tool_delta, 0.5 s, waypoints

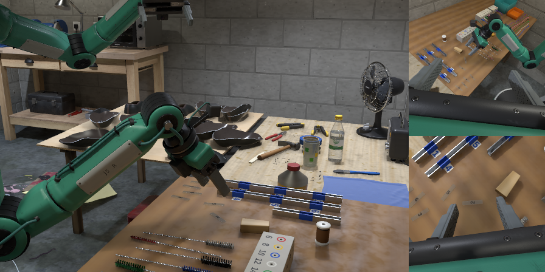R 18 385 866, 47 83 31, 60 -4 -80, 63. L -97 62 1200, 22 47 -85, -97 2 -24, 110. Camera 479, 0 30 95, 100 0 0

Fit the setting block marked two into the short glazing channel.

R490486552499488510500 L500500500500500500500
